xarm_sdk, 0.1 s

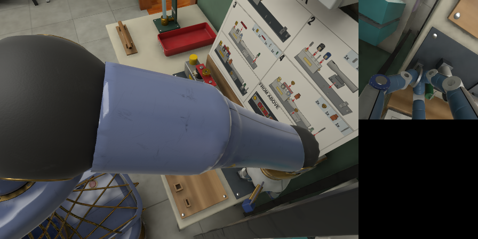R 538 -341 38, 16 -4 -99, 22 98 -1, 0, tips 0 -9 146, 5 4 146, -5 4 145. Base. Camera 278 -332 593, 29 40 -87, 82 -57 2
arm.set_servo_cartesian([537.6, -341.4, 37.7, -179.6, 9.7, 167.3])
arm.set_gripper_position(0)
arm.move_thumb(0.0, -9.1, 145.6)
arm.move_index(4.9, 3.9, 145.6)
arm.move_middle(-5.3, 4.1, 145.3)
base.move(0.0, 0.0, 0.0)

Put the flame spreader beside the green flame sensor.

arm.set_servo_cartesian([537.4, -341.4, 36.4, -179.6, 9.7, 167.3])
arm.set_gripper_position(92)
arm.move_thumb(0.0, 5.7, 136.9)
arm.move_index(-12.6, -7.0, 132.1)
arm.move_middle(12.8, -7.1, 131.8)
